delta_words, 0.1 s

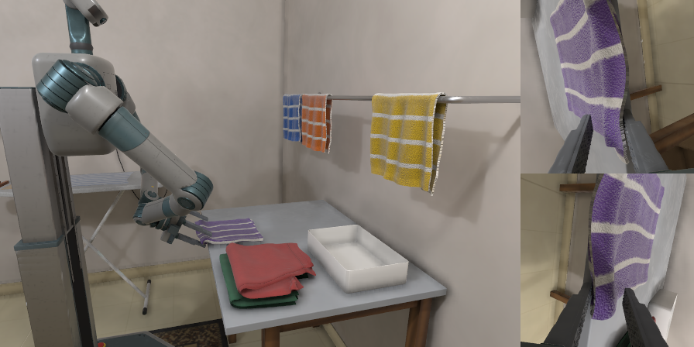R -223 569 1190, 84 50 21, 48 -87 12, 42. L -264 570 1354, 84 50 22, -48 87 -12, 40. Base. Camera 1392, 0 24 97, 100 0 0

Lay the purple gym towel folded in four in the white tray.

R left 4 down 4 near 1 tipaway 0 close 18 L left 3 down 5 near 1 tipaway 0 close 15 B500500500
